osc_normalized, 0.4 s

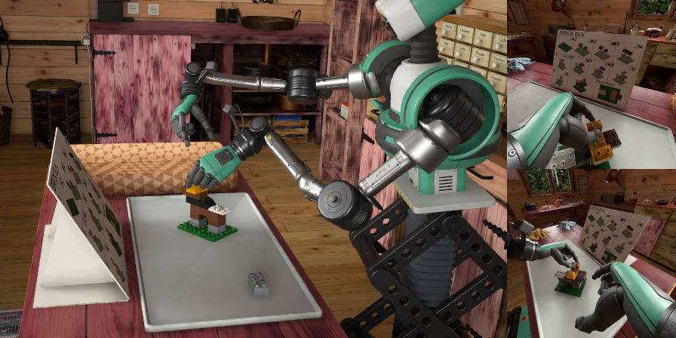R 564 -259 203, -45 42 -79, 70 72 -1, 54, tips 15 0 124, 15 94 125, 6 43 74, -10 40 66, -22 39 59. L 573 -88 135, 47 -39 -79, -65 -76 -2, 7, tips 16 -32 124, 15 -63 126, 7 -45 63, -10 -43 56, -22 -42 51. Base. Camera 556 1507 711, -8 -95 -32, -100 7 4

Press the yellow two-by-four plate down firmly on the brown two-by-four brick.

[0.041, -0.177, 0.044, 0.000, 0.000, 0.000, -0.13, 0.000, 0.000, 0.000, 0.000, 0.000, 0.000, 0.000, 0.000, 0.000, 0.000, 0.000, 0.000, 0.000, 0.000, 0.000, 0.001, 0.000, 0.122, 0.021, 0.001, -0.056, 0.75, 0.000, 0.020, 0.000, 0.004, -0.021, 0.000, 0.000, 0.018, 0.050, 0.002, 0.014, 0.035, 0.000, 0.006, 0.040, 0.000, 0.000, 0.000]
